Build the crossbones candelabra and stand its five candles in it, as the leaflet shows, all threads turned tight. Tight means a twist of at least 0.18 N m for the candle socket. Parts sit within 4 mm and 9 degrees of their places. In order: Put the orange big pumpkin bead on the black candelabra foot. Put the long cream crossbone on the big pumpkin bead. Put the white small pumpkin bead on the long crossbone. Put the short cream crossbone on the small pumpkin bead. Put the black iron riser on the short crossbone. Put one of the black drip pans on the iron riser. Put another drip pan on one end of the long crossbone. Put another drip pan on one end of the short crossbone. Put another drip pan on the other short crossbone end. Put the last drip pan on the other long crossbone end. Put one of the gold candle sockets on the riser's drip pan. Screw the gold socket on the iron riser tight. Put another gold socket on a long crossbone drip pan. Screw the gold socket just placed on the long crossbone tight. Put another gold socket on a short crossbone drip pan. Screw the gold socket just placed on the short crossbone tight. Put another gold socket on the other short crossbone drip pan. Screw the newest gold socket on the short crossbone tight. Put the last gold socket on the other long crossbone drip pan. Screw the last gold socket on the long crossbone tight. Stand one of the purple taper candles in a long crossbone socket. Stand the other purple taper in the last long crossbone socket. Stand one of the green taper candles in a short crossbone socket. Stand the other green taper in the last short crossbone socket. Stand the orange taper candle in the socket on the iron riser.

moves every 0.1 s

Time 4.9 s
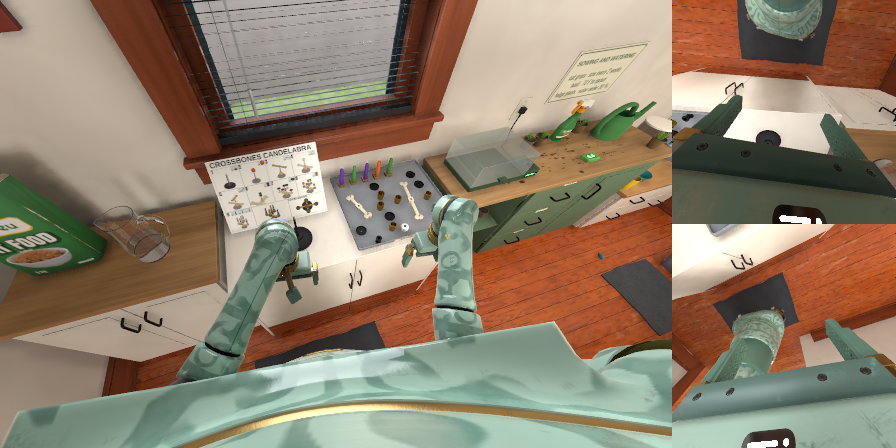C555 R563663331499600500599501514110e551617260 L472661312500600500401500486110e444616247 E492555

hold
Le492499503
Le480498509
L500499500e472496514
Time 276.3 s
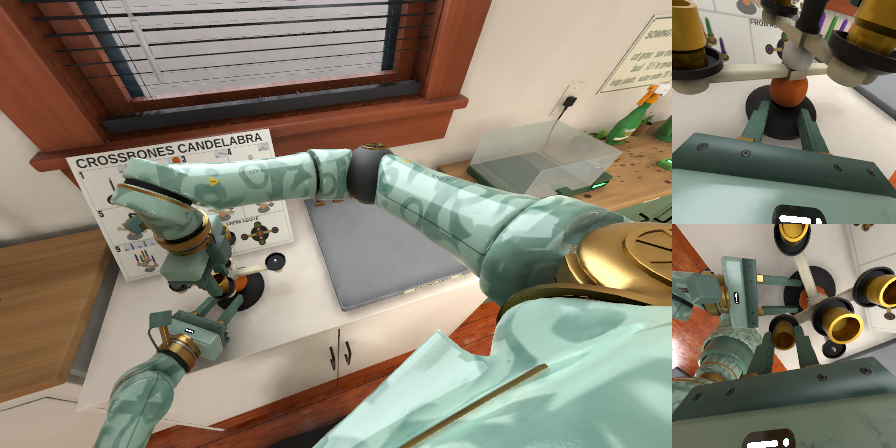C547 R447608310500600500500500600029e515564334 L440637318528530591596500471041e425616196 E463548

hold
R499500502500499500510
hold
hold
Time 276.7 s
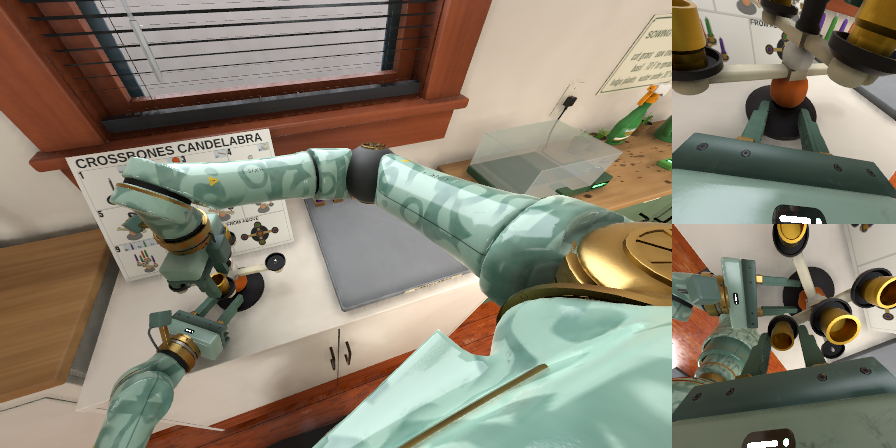C547 R447608310500600500500500600039e514563334 L440636318528530591596500471041e425616196 E463548

hold
R500501501500496500500
R500501501500478500500
R500500500500458500500
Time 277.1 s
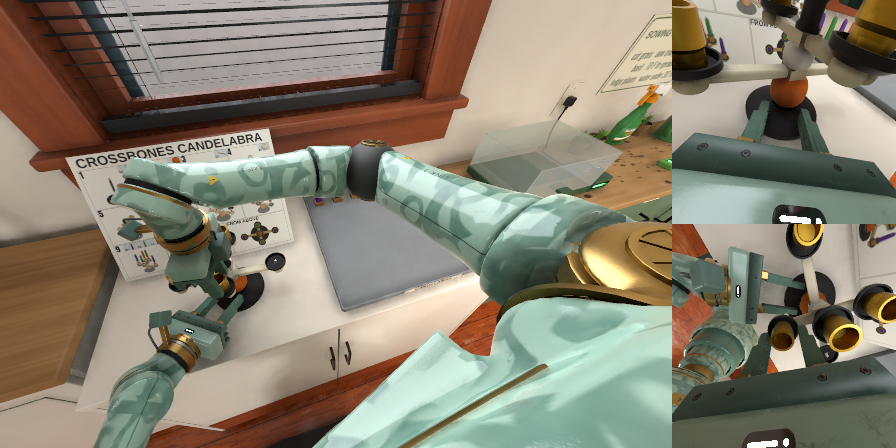C547 R447608310500600500477500597039e515562334 L440636318528530591596500471041e425616196 E463548

R499500500500449501500
R500500500500447501500
R500500501501447500500
R500500501501448500500
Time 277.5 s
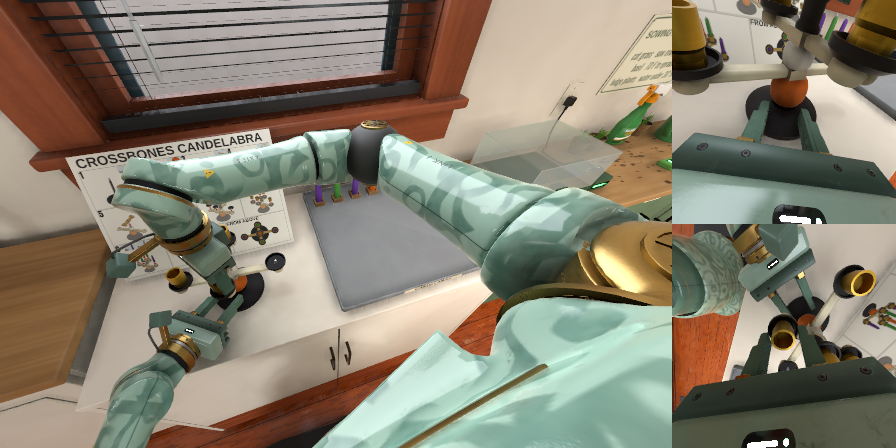C547 R447608310500600500414500551039e515556336 L440637318528530591596500471041e425616196 E463548

R499500500500448500500
R500500500500448501500
R500500500501448501500
R500500501501448501500
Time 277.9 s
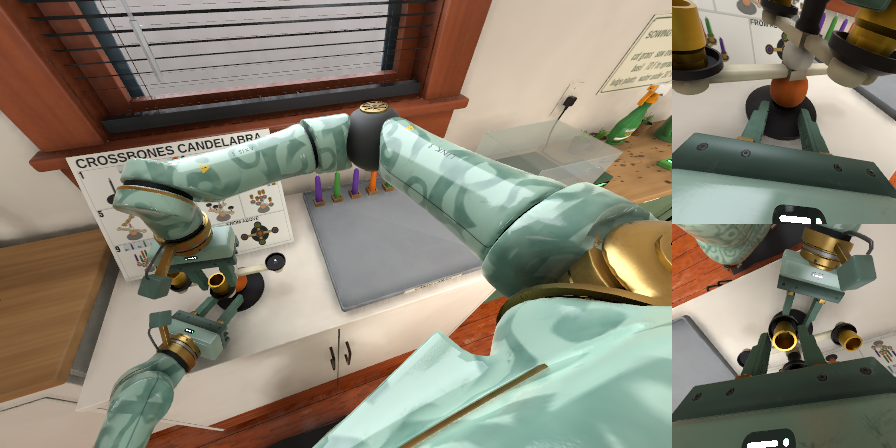C547 R447608310500600500403500474039e514550336 L440636318528530591596500471041e425616196 E463548

R499500501500447500500
R499500500500447500500
R500500500501448501500
R500500501501448501500
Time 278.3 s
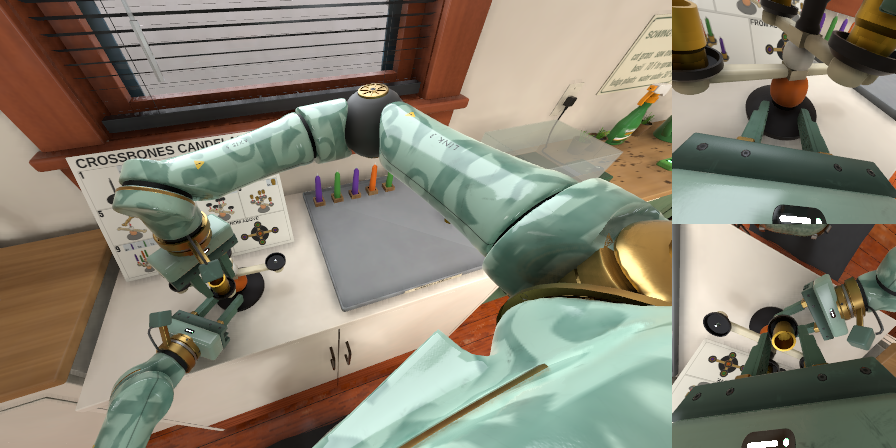C547 R447608310500600500451500413039e514544336 L440637318528530591596500471041e425616196 E463548

R500500501500448500500
R500500501500448500500
R500500501500447501500
R500500500500447501500
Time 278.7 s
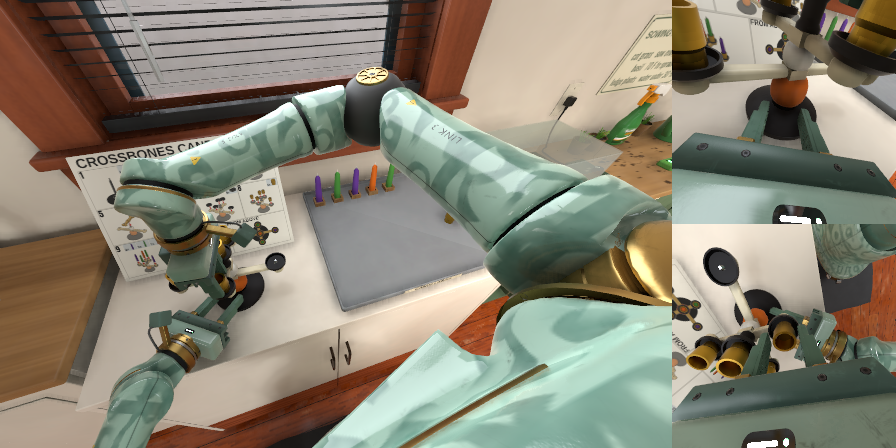C547 R447608310500600499529499404039e513539336 L440637318528530591596500471041e425616196 E463548

R500500500501448501500
R500500501501448500500e499495499
R499500501501448500500
R499501500500448500500
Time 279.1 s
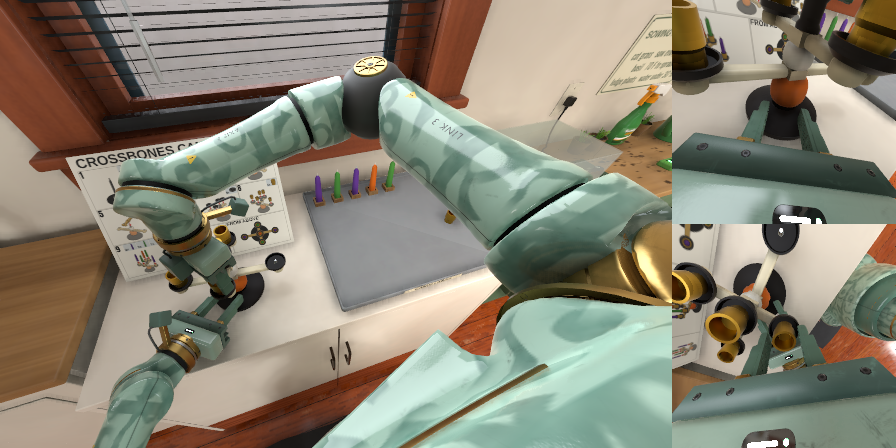C547 R447608310500600500588500453039e512536335 L440637318528530591596500471041e425616196 E463548

R500500500500447500500
R500500501500447501500
R500500501500448501500
R500500501501452500500
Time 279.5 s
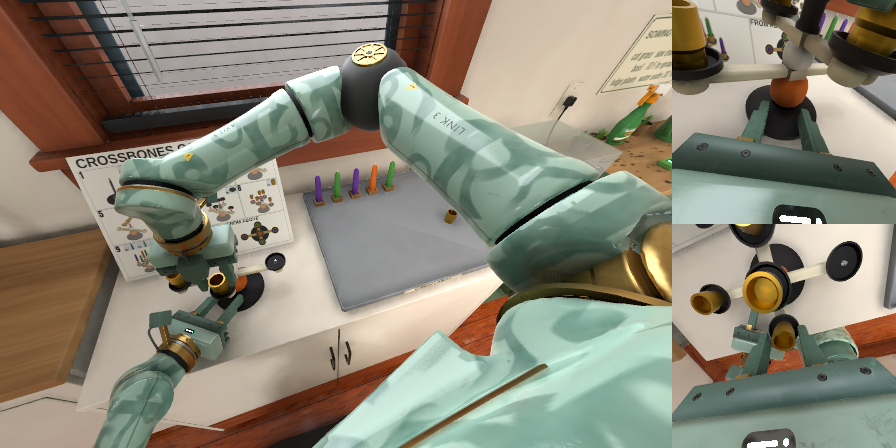C547 R447608310500600500595500530039e512533335 L440637318528530591596500471041e425616196 E463548

R500500501501470500500
R500500500500489500500
hold
hold
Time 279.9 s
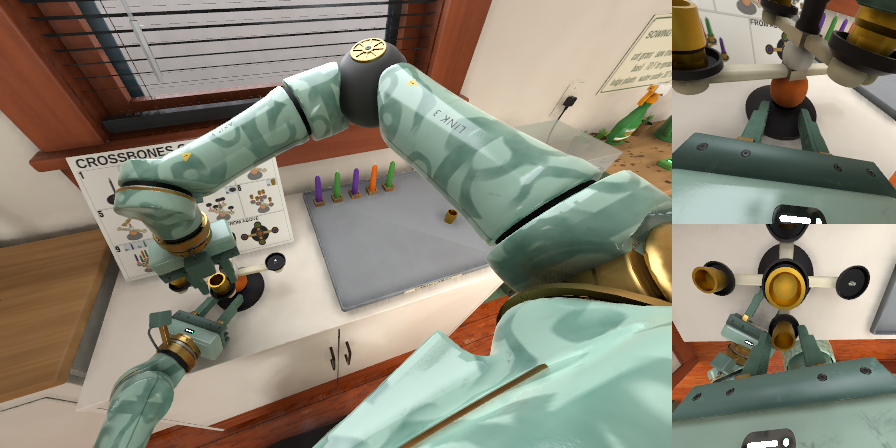C547 R447608310500600500588500547039e511532334 L440637318528530591596500471041e425616196 E463548

R499501501500501500462
hold
hold
hold
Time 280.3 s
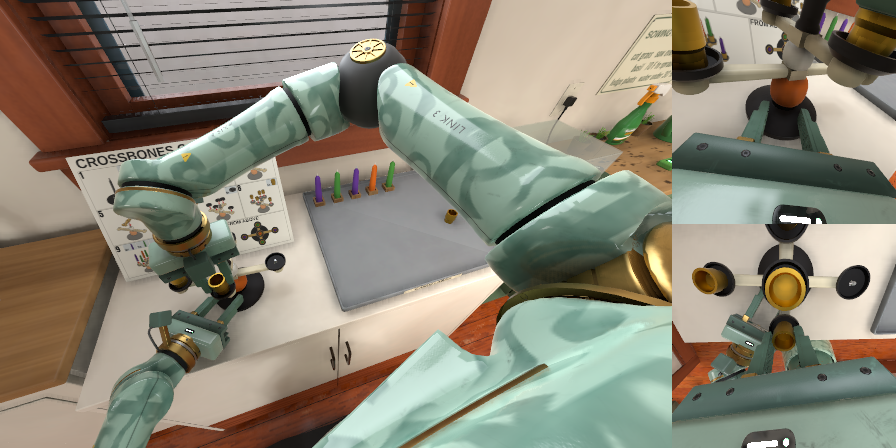C547 R447608310500600500588500547029e511532334 L440637318528530591596500471041e425616196 E463548

R500500501499504500500
R500500501499523500500
R500500501499543500500
R500500501499552500500
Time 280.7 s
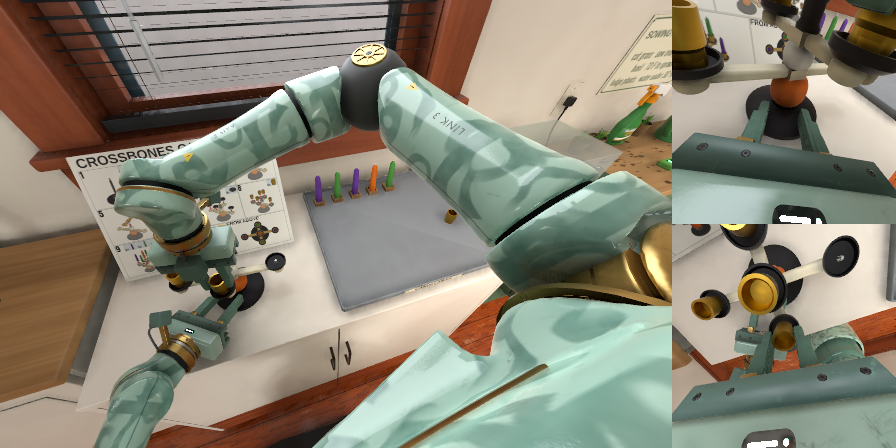C547 R447608310500600500600500505029e512533335 L440637318528530591596500471041e425616196 E463548

R500500501499554499500
R500500501500554499500
R500500501500554500500
R500500501499555500500
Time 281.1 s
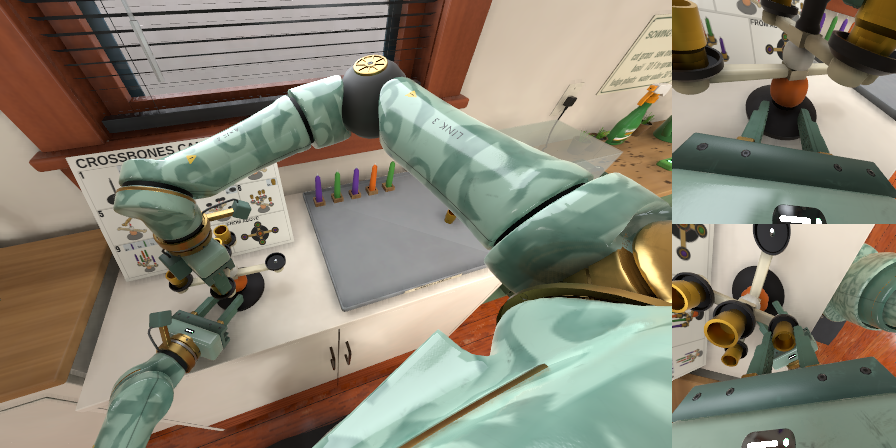C547 R447608310500600500578500438029e512536335 L440637318528530591596500471041e425616196 E463548

R500500501499555500500
R500500501499554499500e503513502
R500500501499554499500
R500500501499555499500
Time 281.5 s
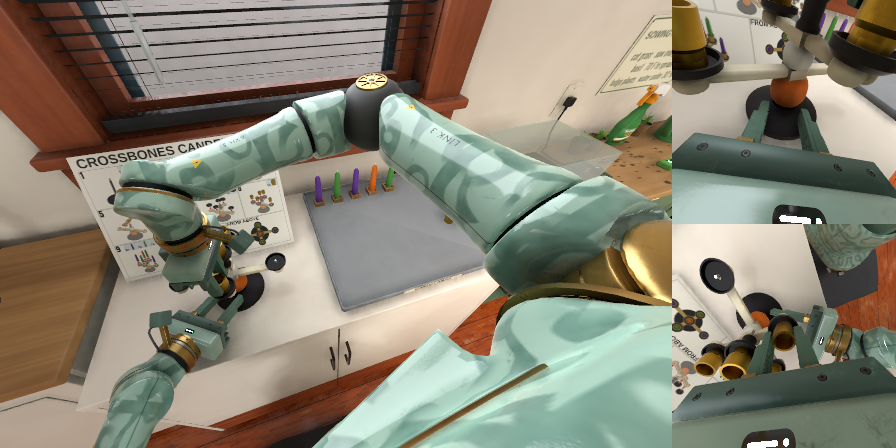C547 R447608310500600501497501400029e513541336 L440637318528530591596500471041e425616196 E463548

R500500501498555500500
R500500501498555500500
R500500501499555499500
R499501501499555499500
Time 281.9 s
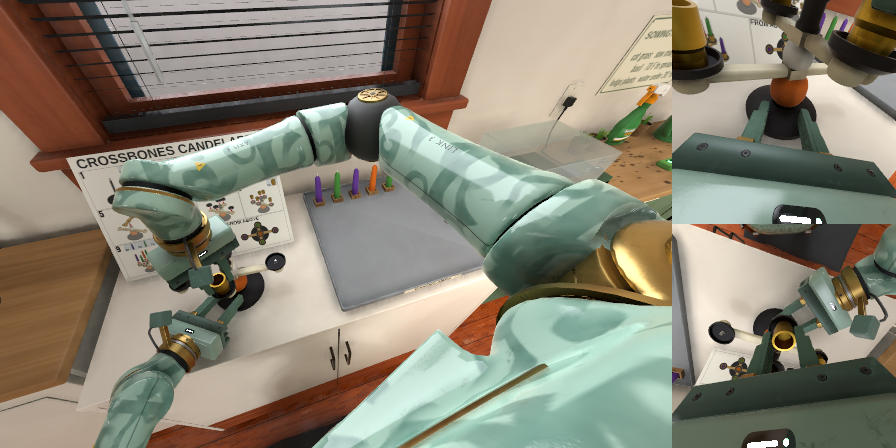C547 R447608310500600500424501435030e514545336 L440637318528530591596500471041e425616196 E463548

R500501501499555500500
R500501501499555500500
R500501501499554500500
R500501500498555500500
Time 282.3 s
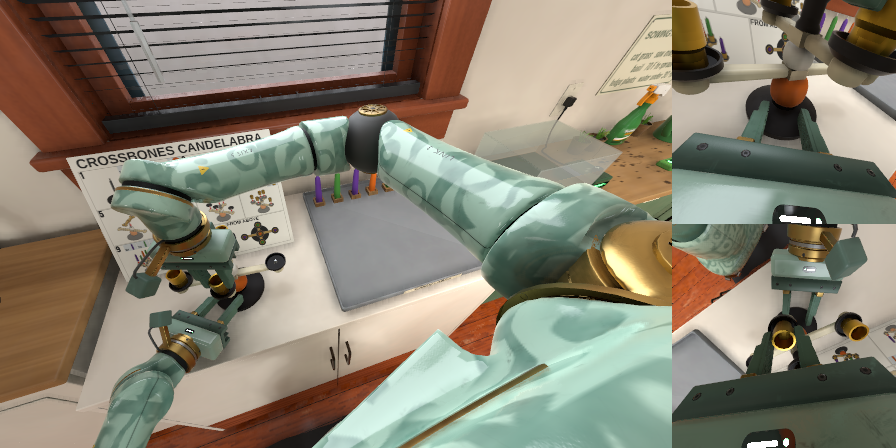C547 R447608310501600500401501512030e514550336 L440637318528530591596500471041e425616196 E463548

R500500500499555500500
R500500501500555500500
R499501501500551500500
R499501501500531500500
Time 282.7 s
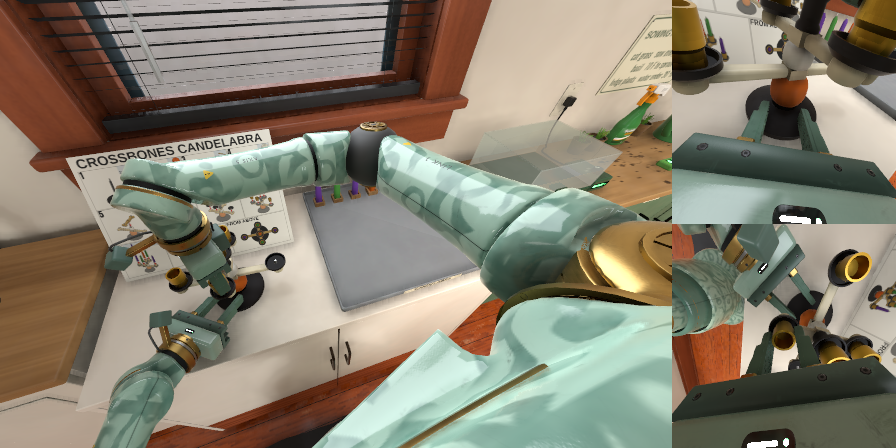C547 R447608310500600500436500577030e514556335 L440637318528530591596500471041e425616196 E463548

R499501501500511501500
hold
R499500501500501500500
hold
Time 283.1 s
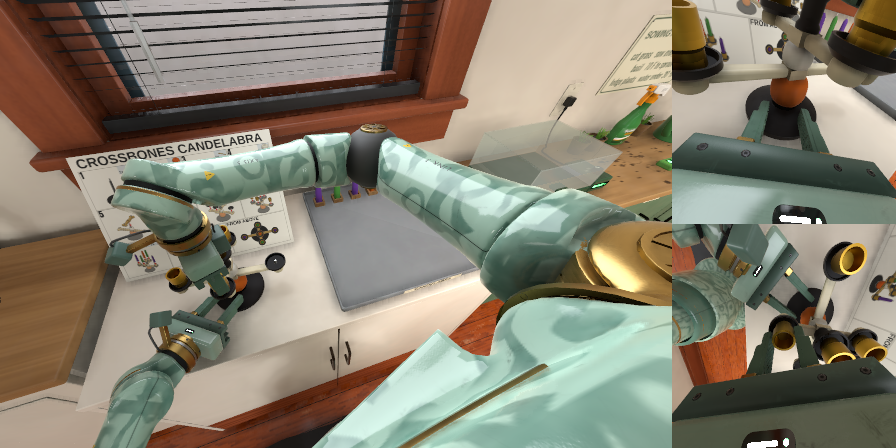C547 R447608310500600500439500580029e514557335 L440637318528530591596500471041e425616196 E463548

hold
R499500501500516500500
R499500501499530500500e501512498
R500501501499523500500
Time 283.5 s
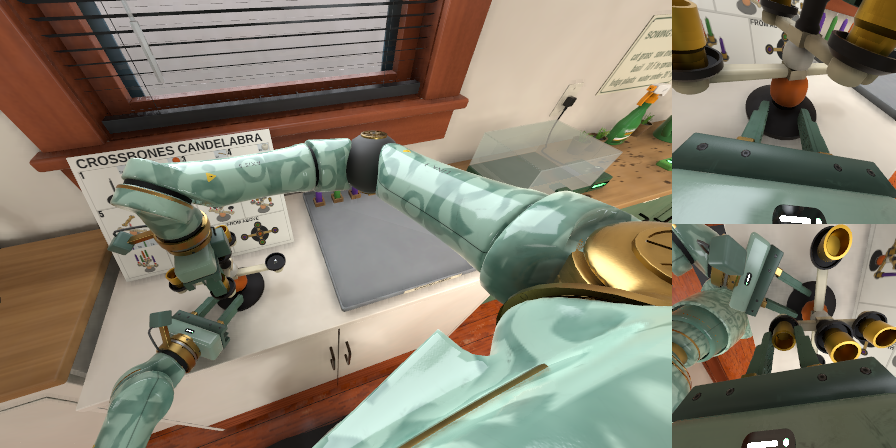C547 R447608310500600500459500591029e514559335 L440637318528530591596500471041e425616196 E463548

hold
hold
hold
hold
R499501501500500500510
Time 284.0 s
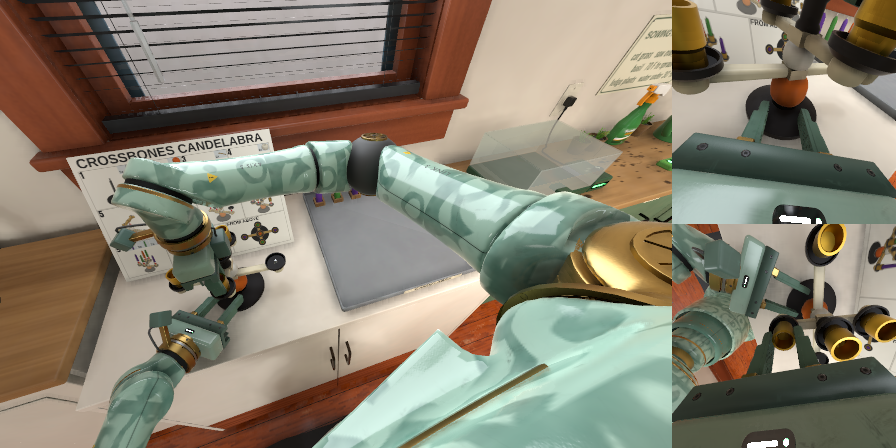C547 R447608310500600500465500594030e515560335 L440637318528530591596500471041e425616196 E463548

hold
hold
R500500501
R500495501
R501488501
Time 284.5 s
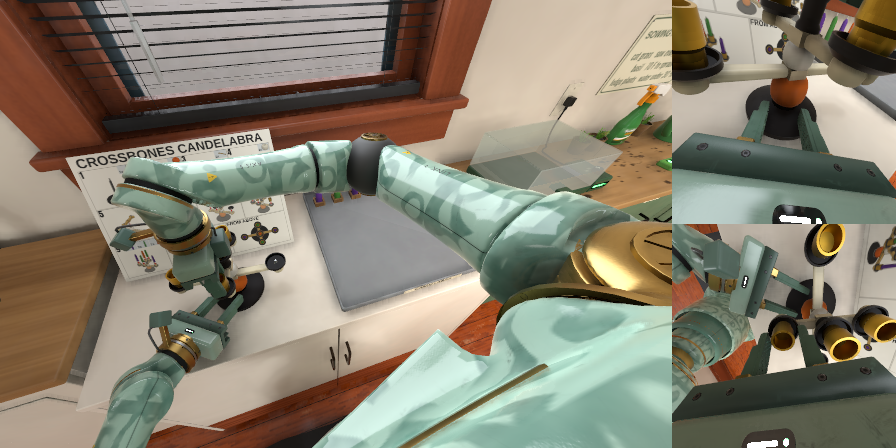C547 R447607310500600500465500594039e515560335 L440637318528530591596500471041e425616196 E463548

R503482502500498500500
R508478505500494500500
R515483508500488500500
R524495513500483500500
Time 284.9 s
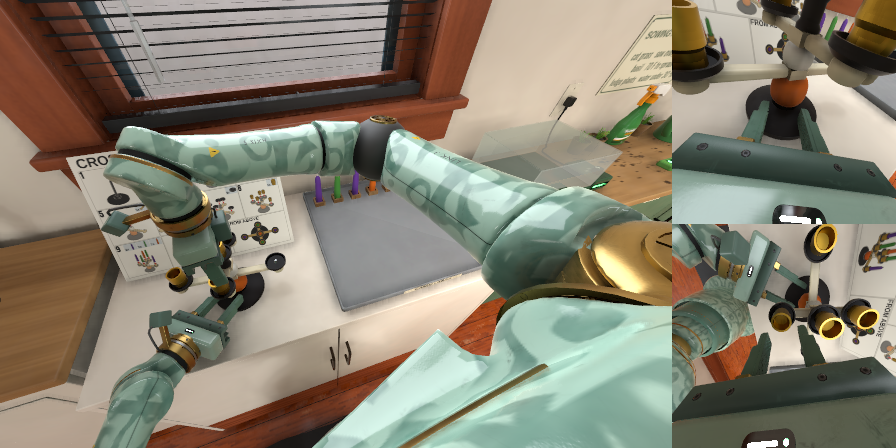C547 R450599312499600500456500590039e518554337 L440637318528530591596500471041e425616196 E463548

R532504517500477500500
R539507521501471500500
R544509523501467499500
R546510524500466499500
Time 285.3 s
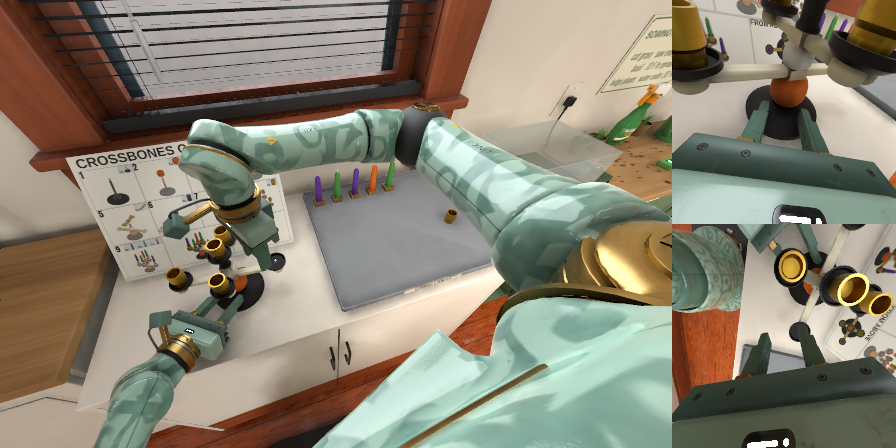C547 R467602320499600500423499564039e536552343 L440637318528530591596500471041e425616196 E463548

R547510524500465499500
R547509525501465500500
R547509525501465500500
R547510525501465499500
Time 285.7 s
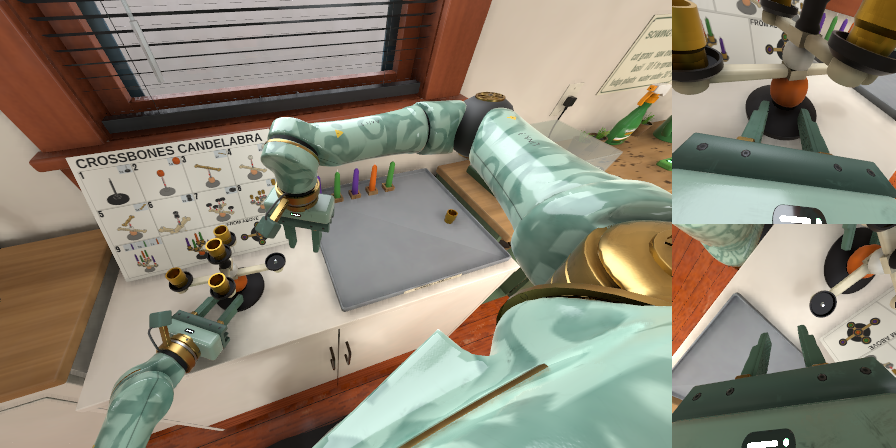C547 R485606329499600500403499522039e559549344 L440637318528530591596500471041e425616196 E463548

R546510525501465499500
R546509525500464499500
R547509524500464499500
R547509525501465500500
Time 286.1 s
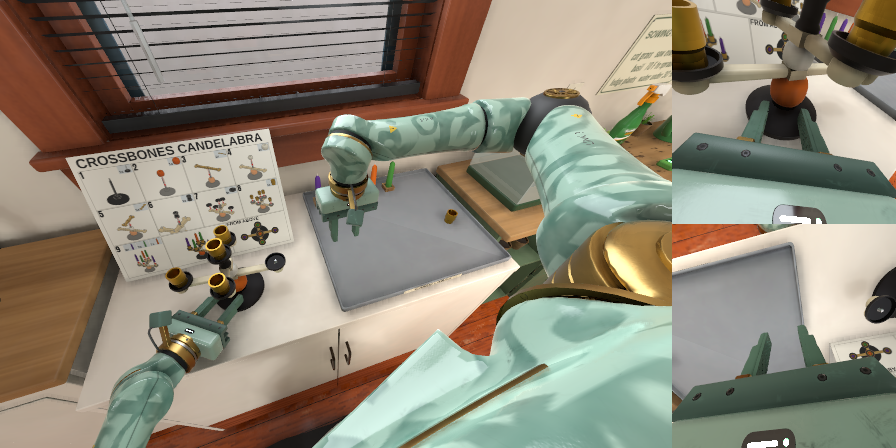C547 R509610341500600500407500463039e580546339 L440637318528530591596500471041e425616196 E463548

R547509525501465500500
R547510525501464499500
R547510525501464499500
R547509525501465499500
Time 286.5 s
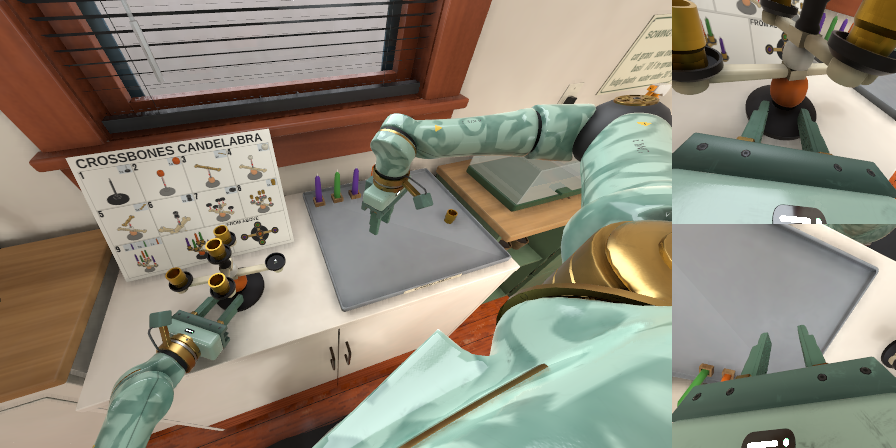C547 R530614351500600500440500420039e597545329 L440637318528530591596500471041e425616196 E463548

R547509525501465499500
R547509525500464499500
R547509525500464499500
R547510525501464499500
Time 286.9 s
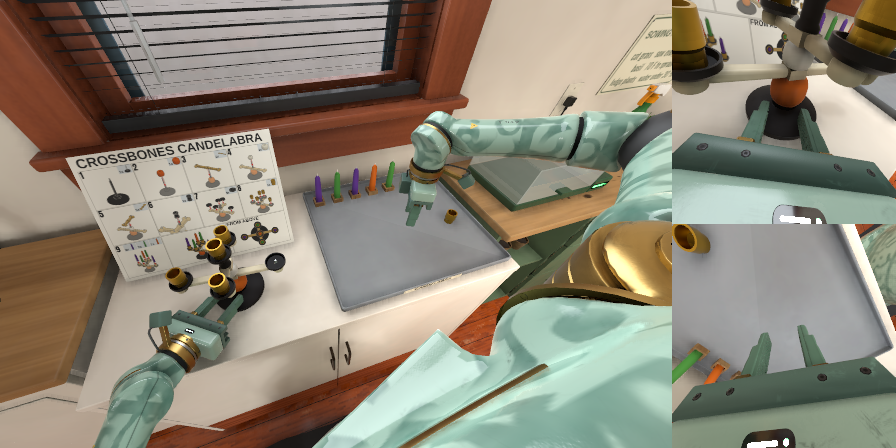C547 R548618360500600499482499402039e607545320 L440637318528530591596500471041e425616196 E463548

R547510525501464499500
R547509525500465499500
R545508524500466499500
R542508522501468500500
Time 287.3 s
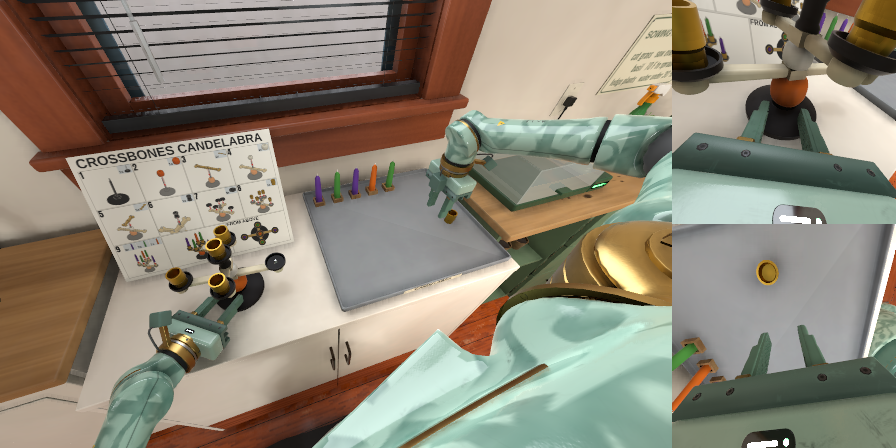C547 R572622372500600499541499409039e611545316 L440637318528530591596500471041e425616196 E463548

R536508519501472500500
R529506515500477499500
R520504511500484499500
R511502507501491499500
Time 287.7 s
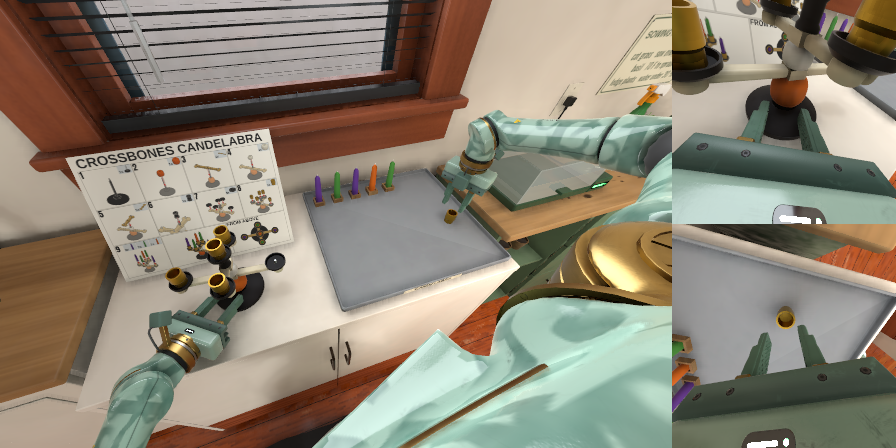C547 R585625378499600499569500428039e611545316 L440637318528530591596500471041e425616196 E463548

R505501504501495499500
R503501502500497500500
R502501502
hold
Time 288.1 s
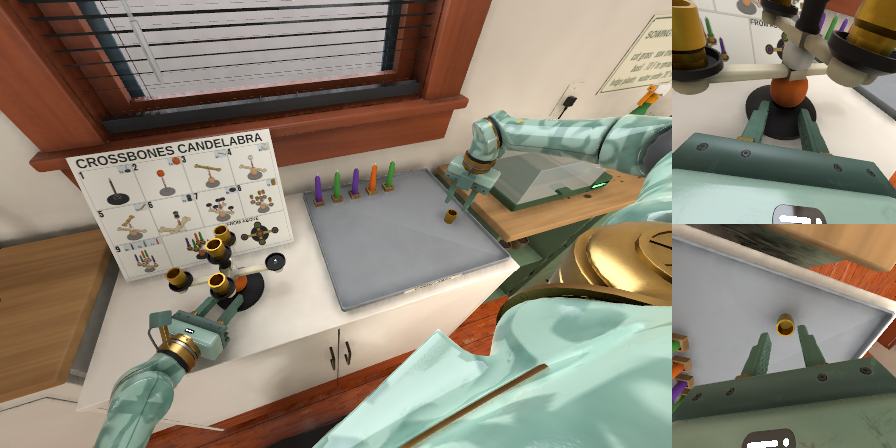C547 R587625379499600500573501432039e610545316 L440637318528530591596500471041e425616196 E463548

hold
hold
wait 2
R499507499500500499508
R499513498
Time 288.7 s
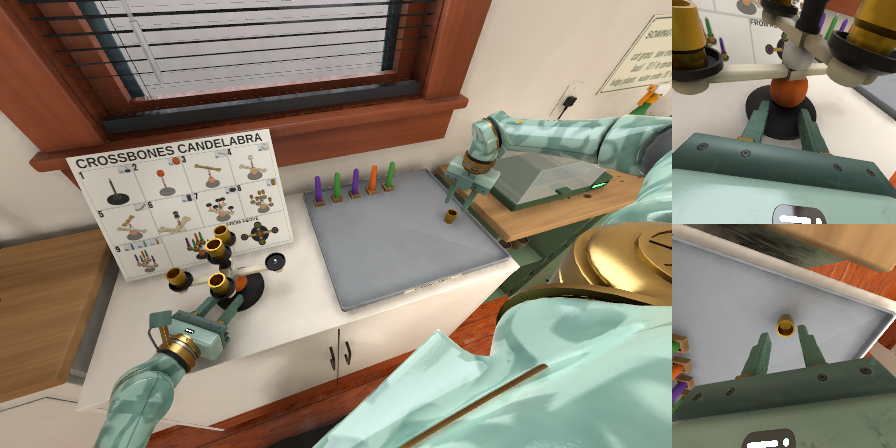C547 R587626379500600500573500431042e610545317 L440637318528530591596500471041e425616196 E463548

R498518498
R499520499
R500517499
R500512500
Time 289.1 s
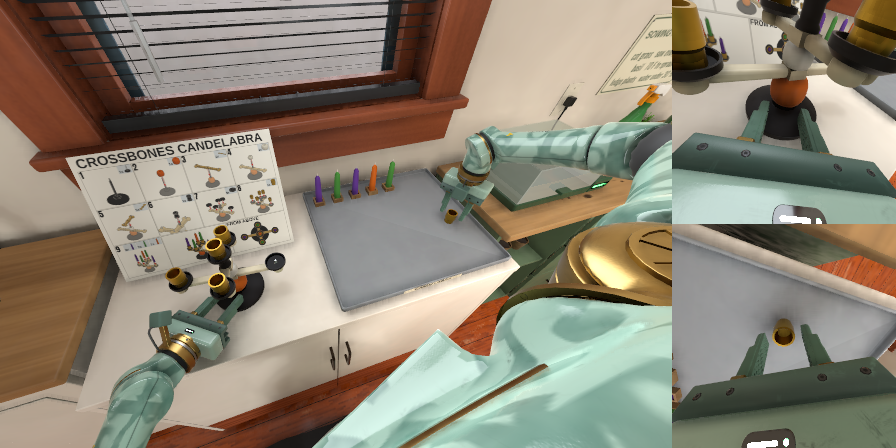C547 R587634378500600500573500431047e609546318 L440637318528530591596500471041e425616196 E463548

R499507500
R499505500
hold
R500501501
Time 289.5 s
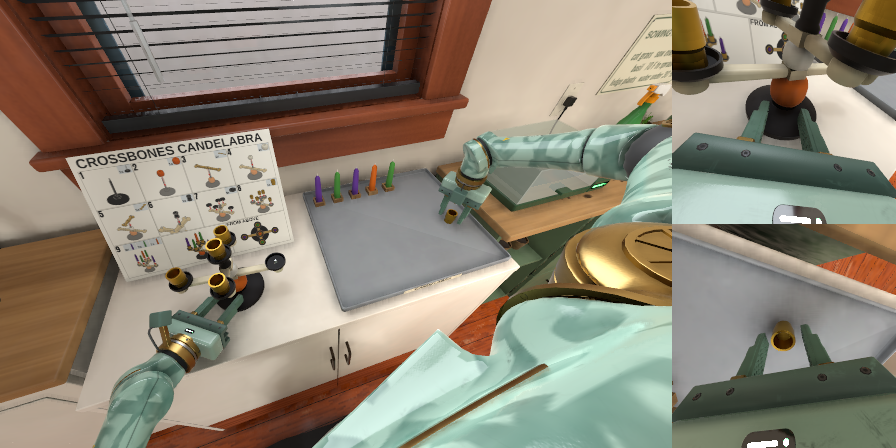C547 R586637378500600500573500431047e608547319 L440637318528530591596500471041e425616196 E463548

hold
hold
R500500501499500500477
hold
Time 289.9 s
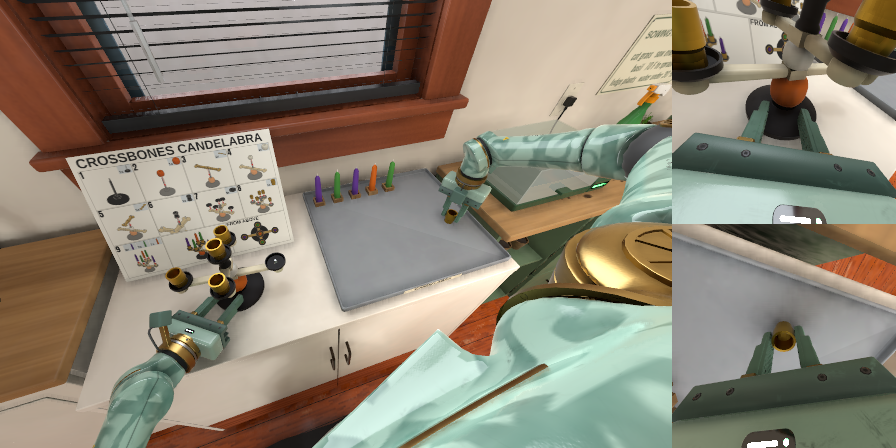C547 R586637379500600499573499432029e608547319 L440637318528530591596500471041e425616196 E463548

hold
hold
R499499500
R499491500
R499484500500499500500
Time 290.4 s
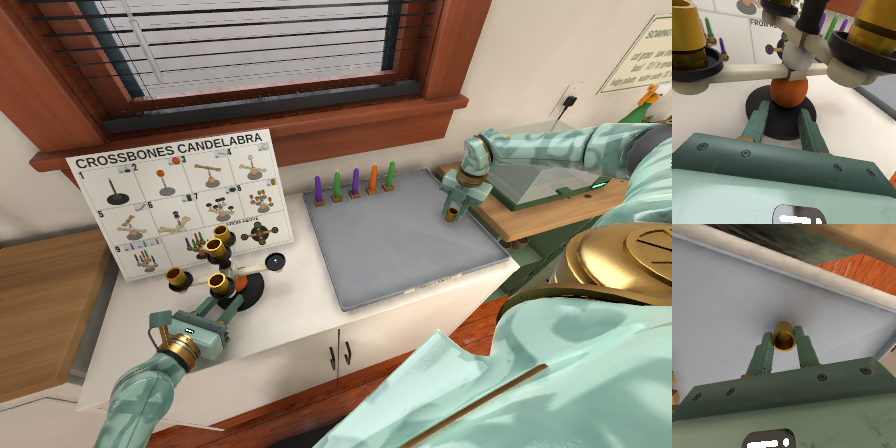C547 R586634378500600500573499432029e608547319 L440637318528530591596500471041e425616196 E463548

R492482497500496500500
R482484494500493500500
R470488490500488500500
R460491486500484500500
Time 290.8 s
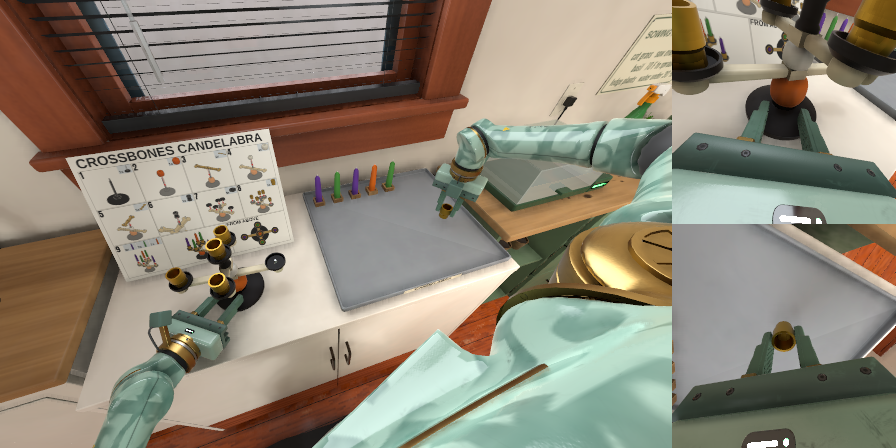C547 R577628375500600500582500443029e610545317 L440637318528530591596500471041e425616196 E463548

R455492484499482500500
R454493483499481500500
R453493483500481500500
R453493482500481500500
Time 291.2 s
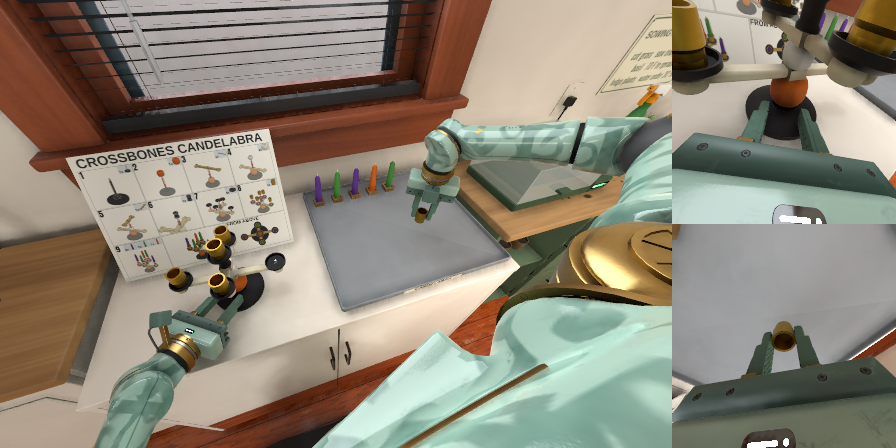C547 R556624367501600500595499468029e607546320 L440637318528530591596500471041e425616196 E463548

R453493483499481500500
R454493483499481500500
R454492483499481501500
R453492483500481501500e477501518
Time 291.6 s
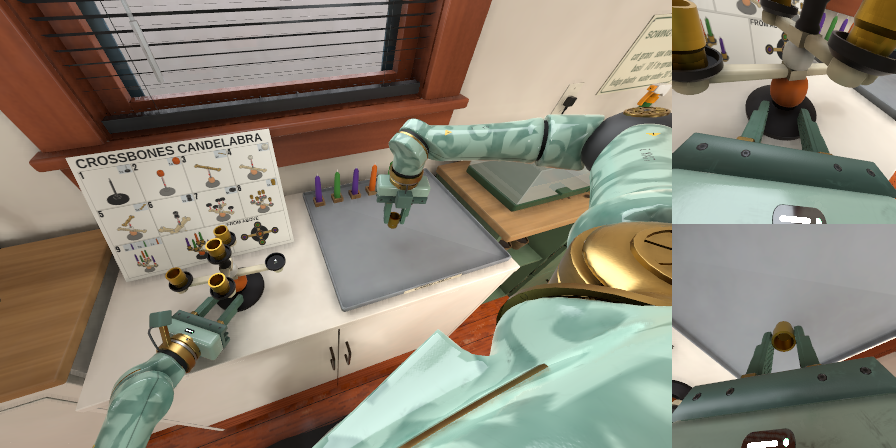C547 R536621360501600500600499497029e599548327 L440637318528530591596500471041e425616196 E463548

R453493483500481500500e473498520
R454493483499481500500e469500520
R454493482499481500500
R454492483500481501500
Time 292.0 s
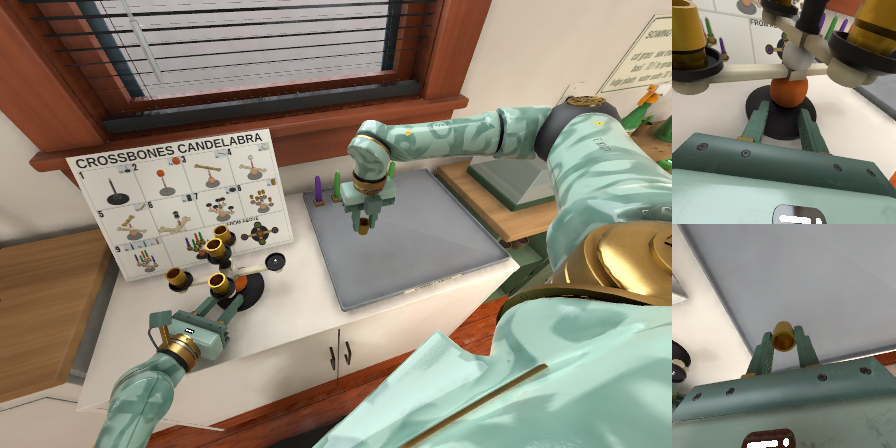C547 R518618353501600500597499523029e586548336 L440637318528530591596500471041e425616196 E463548

R454492483500481501500
R454493483499481500500
R454493483499481500500
R453492483500481501500
